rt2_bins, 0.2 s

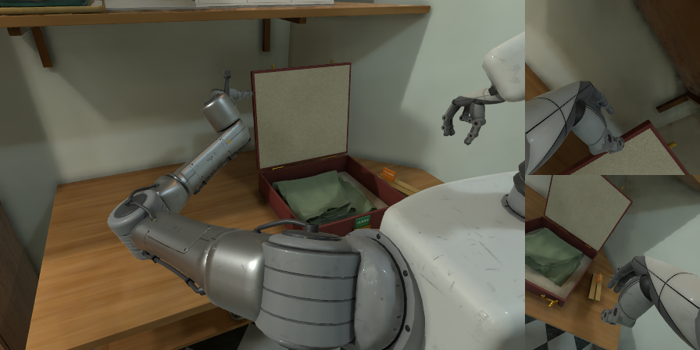R 517 -391 293, 0 0 -100, 100 5 0, 43, tips 14 21 134, 25 80 135, 7 80 135, -11 43 71. L 867 132 344, 58 -81 -10, -79 -59 17, 32, tips 13 -17 134, 16 -84 135, 7 -47 80, -11 -43 72. Base. Camera -123 355 659, 82 -25 -52, -28 -96 1

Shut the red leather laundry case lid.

0 128 128 128 128 128 128 149 128 128 128 128 128 128 128 128 128 128 128 128 130 115 127 128 127 128 181 128 128 128 128 128 128 128 127 128 128 128 127 128 128 128
